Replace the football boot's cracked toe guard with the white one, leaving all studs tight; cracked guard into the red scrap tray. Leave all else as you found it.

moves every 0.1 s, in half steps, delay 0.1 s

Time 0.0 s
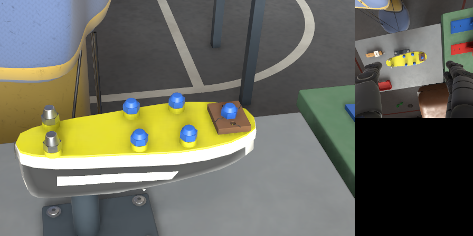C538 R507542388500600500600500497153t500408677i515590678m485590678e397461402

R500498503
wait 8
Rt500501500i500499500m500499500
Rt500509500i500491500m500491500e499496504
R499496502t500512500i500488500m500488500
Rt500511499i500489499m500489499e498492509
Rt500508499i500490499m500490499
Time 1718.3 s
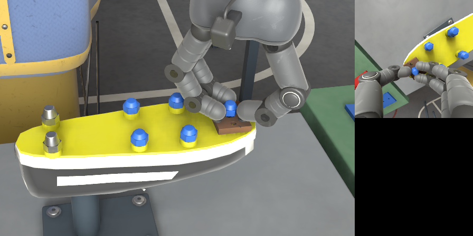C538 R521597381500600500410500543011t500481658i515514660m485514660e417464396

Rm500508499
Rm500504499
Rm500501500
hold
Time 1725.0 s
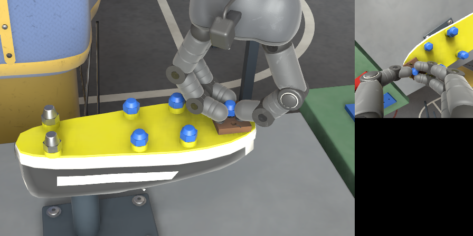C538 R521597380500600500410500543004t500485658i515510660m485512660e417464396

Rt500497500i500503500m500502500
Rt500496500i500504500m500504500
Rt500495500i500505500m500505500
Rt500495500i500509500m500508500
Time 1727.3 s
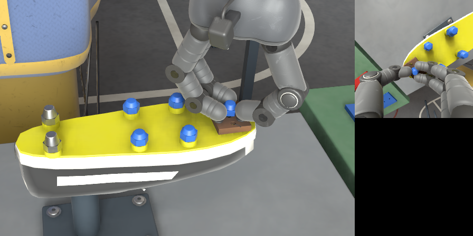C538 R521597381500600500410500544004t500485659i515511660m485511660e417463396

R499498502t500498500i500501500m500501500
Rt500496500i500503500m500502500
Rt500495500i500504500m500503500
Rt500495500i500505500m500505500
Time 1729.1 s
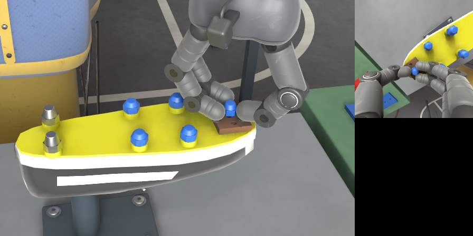C538 R521597381501600500411501545008t500483659i515513661m485514660e416464396

Rt500498500m500495500
Rm500494499
R500498503500498500500t500502499i500497499m500499499
R500498503499496502500t500505498i500495498m500498498
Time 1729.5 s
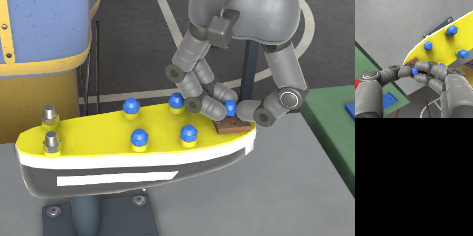C538 R521597381501600500411501545006t500483659i515512661m485510661e416463396

R500498500499496502500t500506498
Rt500502498i500499498m500501498
Rt500497499i500505499m500506499
Rt500493500i500509499m500509500
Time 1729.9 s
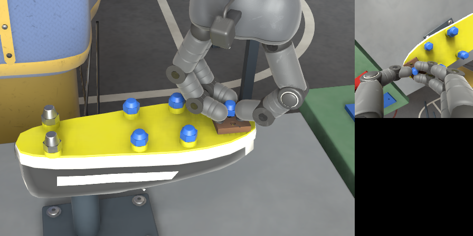C538 R521597381500600499410500543004t500485658i515511660m485511660e417463397

Ri500509500m500509501
Rt500496501
hold
R500498503
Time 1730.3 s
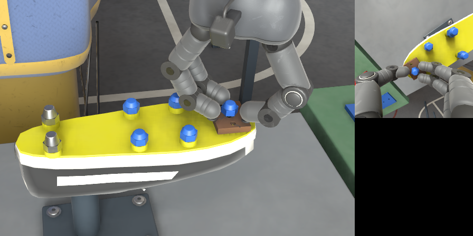C538 R521597380500600499410500543019t500478658i515520660m485520660e417463397

Rm500499500
Rm500499500
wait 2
R500498503500504500500
R500498503500506500500t500504500i500496500m500496500
R500498503500506500500t500505500i500495500m500495500
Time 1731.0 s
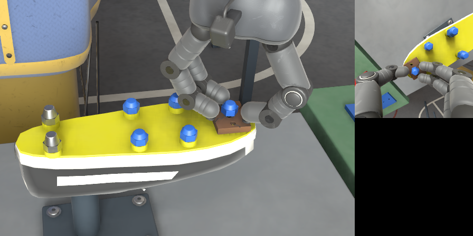C538 R521597381500600499410500545020t500478659i515521660m485520660e417463397

Ri500495500m500495500
Rt500504500i500495500m500495500
Rt500503500i500495500m500495500
Rt500503500i500495500m500495500
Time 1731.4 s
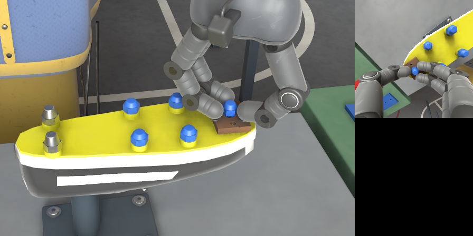C538 R521597381500600499411500546010t500483659i515515660m485515660e417464396

Rt500499500i500498500m500495500
Rt500499500m500498500
R499498502500498500500t500502499i500498499m500499499
R500498503500496500500t500504498i500497498m500498498
R500498503500494500500
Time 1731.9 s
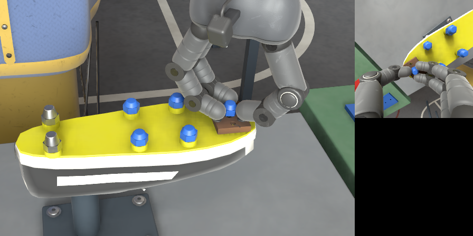C538 R521597381500600499411500546006t500484659i515513660m485511661e417464396

Rt500502499i500498499
R499498502500496500500t500501500i500499500m500499500
Rt500499500i500501500m500501500
Rt500497500i500503500m500503500
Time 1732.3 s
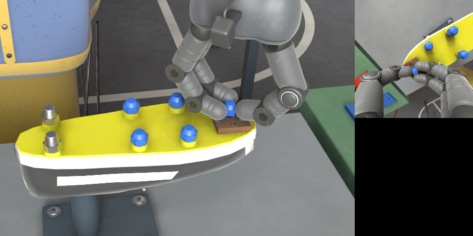C538 R521597381500600500409500542005t500484659i515512660m485511660e417463397

Rt500496500i500504500m500504500
Rt500495500i500505500m500505500
Rt500496500i500506500m500509500
Rm500507500
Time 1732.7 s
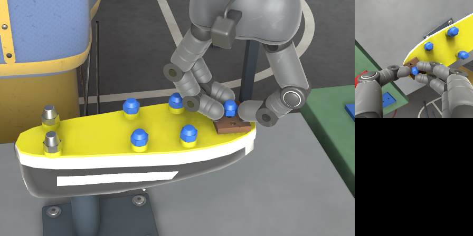C538 R521597381500600500409500542012t500480659i515516660m485514660e417463397

Rm500504500
hold
hold
R500498503500506500500
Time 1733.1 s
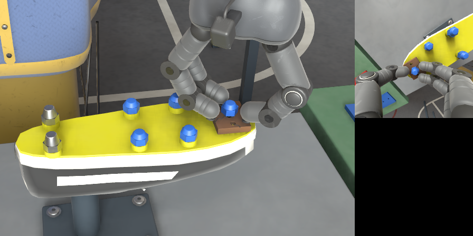C538 R521597381500600500409500542020t500478659i515520660m485521660e417463397

R500498503500508500500t500506500i500496500m500495500
R500498500500506500500i500495500
R499498502500504500500t500506500i500495500m500495500
R500498503t500504500i500495500m500495500
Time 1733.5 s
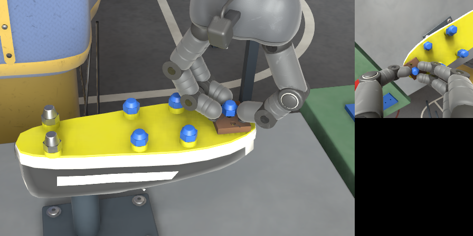C538 R521597380500600500411500546011t500483659i515517660m485517660e417464396

Rt500499500i500495500m500495500
Rt500497500i500495500m500495500
Ri500495500m500499500
Ri500495500
R500498503500498500500t500502499i500499499m500498499
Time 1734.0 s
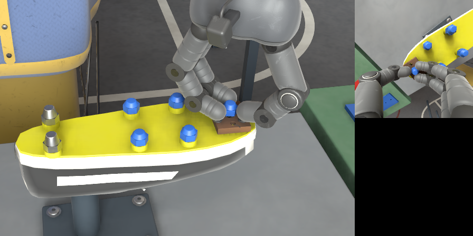C538 R521597381500600500412500547008t500482659i515512661m485512661e417464396

R502498501500494500500t500504498i500498498m500496498
R502498501500494500500t500506497i500497497m500495497
R500498503500494500500m500496498
Rt500501499i500500499m500499499
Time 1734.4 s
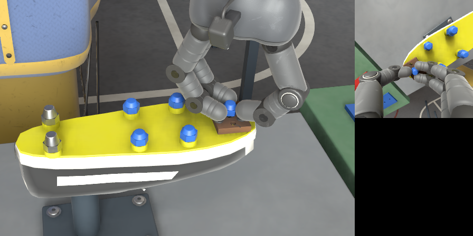C538 R521597381500600500410500544004t500484658i515511660m485511660e417464396

Rt500497501i500506500m500506500
Rt500494501i500509500m500509500
Rt500494501i500509500m500509500
hold
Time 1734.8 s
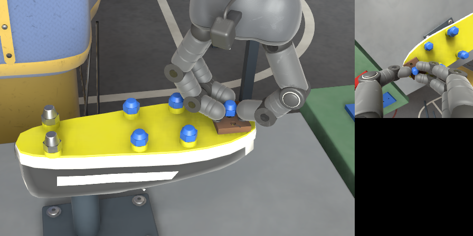C538 R521597381500600500410500543014t500481658i515517660m485517660e417464396

Ri500502500
hold
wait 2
R500496500500504500500
R500496500500506500500t500505500i500496500m500496500
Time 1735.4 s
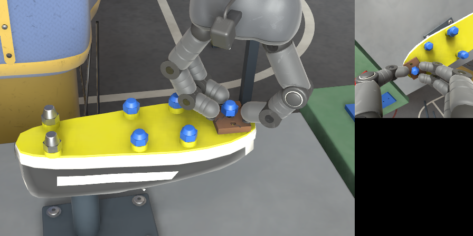C538 R521597381500600500410500543021t500478659i515521660m485521660e417464396

R500498500500506500500t500506500i500495500m500495500
hold
Rt500504500i500495500m500495500
Rt500503500i500495500m500495500
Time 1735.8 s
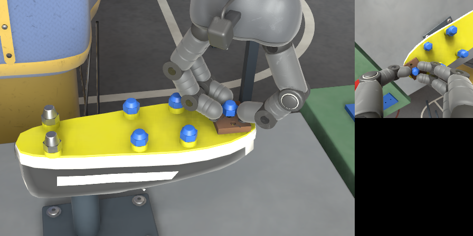C538 R521597380500600500411500546011t500483659i515516660m485516660e417464396

Rt500503500i500495500m500495500
Rt500498500i500495500m500495500
Ri500498500m500494500
R500498503500498500500i500501500
R500498503498496499500t500502499i500499499m500499498
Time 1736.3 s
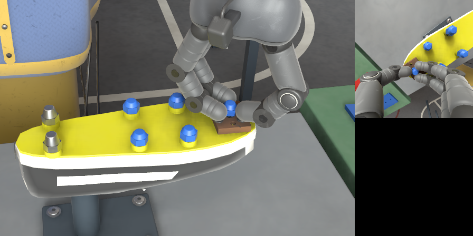C538 R521597380500600500411500546006t500483659i515511660m485512661e417464396

R502498501498494499500t500504498i500497498m500498497
Rt500504498
R502498501500498500500t500501499i500500499m500500499
R499498502500498500500t500496500i500505500m500505500
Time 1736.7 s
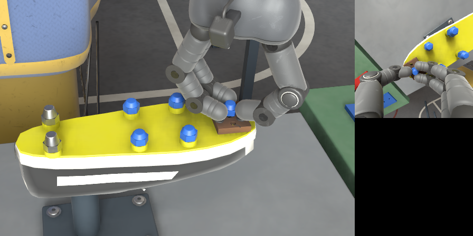C538 R521597381500600499410501543004t500485658i515511660m485512660e416464396

Rt500494501i500509501m500508500
Rt500494501i500509501m500508500
Ri500506500m500506500
Rm500502500
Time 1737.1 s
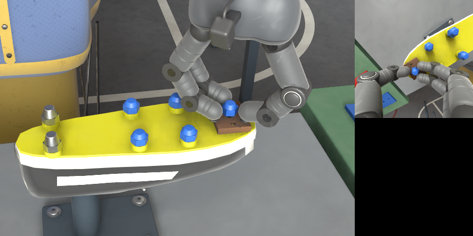C538 R521597380500600500409501542016t500480659i515518660m485519660e416463396

hold
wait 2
R500498503500504500500
R500498503500508500500t500506500i500496500m500496500
R500498503500508500500i500495500m500495500
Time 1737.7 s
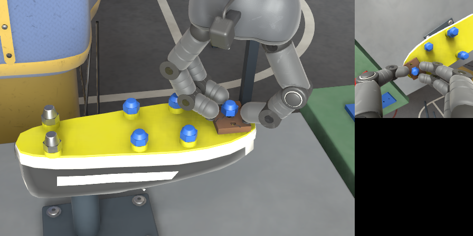C538 R521597381500600500410501543021t500478659i515521660m485521660e416464396

Rt500506499i500495500m500495500
Rt500504500i500495500m500495500
Rt500503500i500495500m500495500
Rt500498500i500495500m500495500
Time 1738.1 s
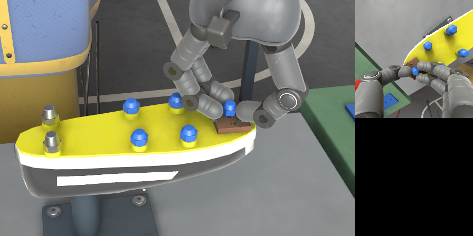C538 R521597381500600500412500547009t500484659i515516660m485515660e416464396

Ri500495500m500495500
Ri500501500m500495500
R500498503500498500500t500501499i500500499m500499499
R502498501500496500500t500503499i500498499m500499499
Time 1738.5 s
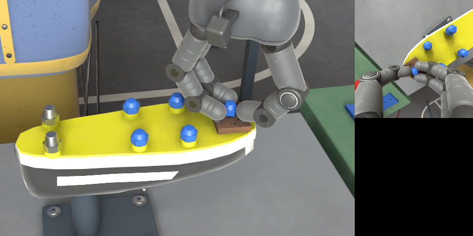C538 R520597381500600500411501546007t500482659i515512660m485511661e416464396

R502498501500494500500t500505498i500496499m500497498
R500498503500494500500t500503498i500497499m500498498
Rt500500499i500500499m500500499
Rt500496500i500505500m500506500
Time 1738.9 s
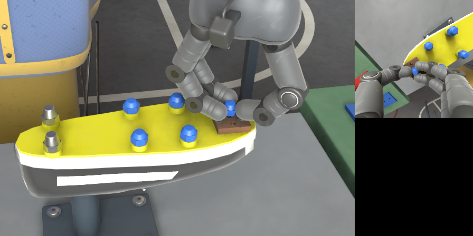C538 R521597381500600500410500543004t500485658i515511660m485511660e416464396

Rt500494501i500509500m500509500
Rt500494501i500509500m500509500
Ri500505500m500505500
Rt500499500
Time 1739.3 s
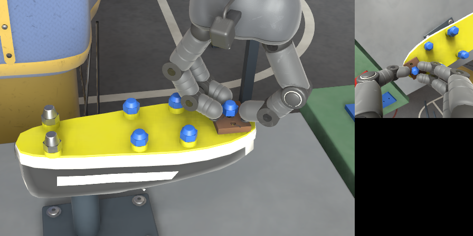C538 R521597381500600500410500543017t500479659i515519660m485519660e416464396

hold
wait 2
R500496500500502500500
R500496500500506500500t500505500i500496500m500496500
R499498502500506500500t500506500i500495500m500495500
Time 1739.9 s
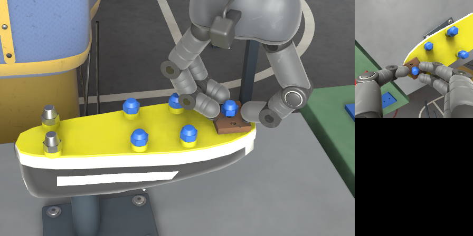C538 R521597380500600500410500544020t500478659i515520660m485520660e416464396

Rm500495500
Rt500504500i500495500m500495500
Rt500503500i500495500m500495500
Rt500498500i500495500m500495500
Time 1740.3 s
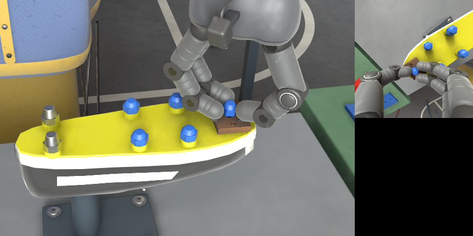C538 R521597381500600500411500546007t500485659i515514660m485514660e416464396

Ri500495500m500495500
Ri500501500m500494500
Rt500501499i500500499m500499499
R502498501500496500500t500504499i500499499m500499498
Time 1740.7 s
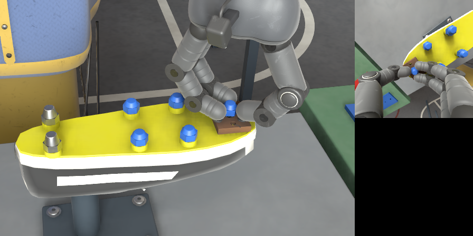C538 R520597381500600500411500546007t500482659i515512660m485511661e416464396

R502498501500494500500t500506497i500496498m500497497
Rt500504498i500497499m500497498
R499498502500498500500t500501499i500500499m500500499
Rt500496500i500506500m500505499
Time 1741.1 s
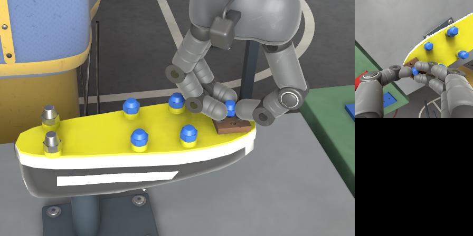C538 R521597381500600500410500543004t500485658i515511659m485511660e416464396

Rt500494501i500509501m500509500
Rt500494501i500509501m500509500
Ri500505501
Ri500502500m500502500
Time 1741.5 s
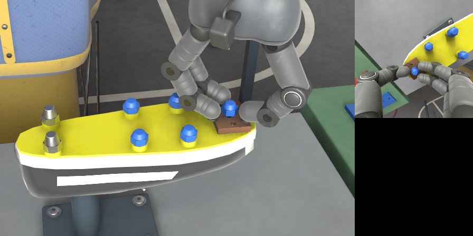C538 R521597381500600500410500543018t500479659i515520660m485520660e416464396

hold
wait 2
R500498503499502502500
R500498503499506502500t500505500i500496500m500496500
R500498503500506500500t500506500i500495500m500495500
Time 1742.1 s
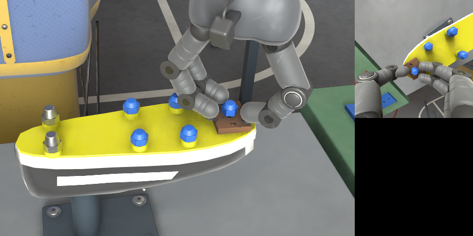C538 R521597381500600500410500544020t500478659i515521660m485521660e417464396

Ri500495500
Rt500504500i500495500m500495500
Rt500503500i500495500m500495500
Rt500498500i500495500m500495500
